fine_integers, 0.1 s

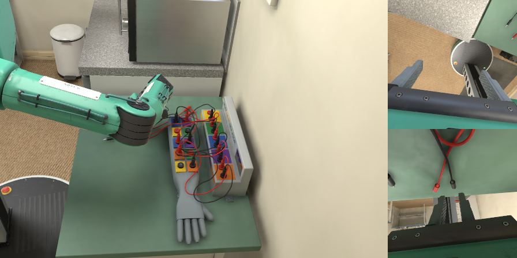R 439 -78 55, -71 -4 -70, 7 -100 -1, 25. L 321 329 411, 0 0 -100, 0 -100 0, 110. Camera 332 -1048 931, 28 69 -67, 95 -29 10
43853,-7831,5525,28785,1031,-12080,2453,32051,32866,41144,31395,4,-23,11000

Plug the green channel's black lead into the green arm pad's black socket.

41979,-8279,3856,28785,1017,-12083,2453,32059,32860,41136,31396,10,-29,11000
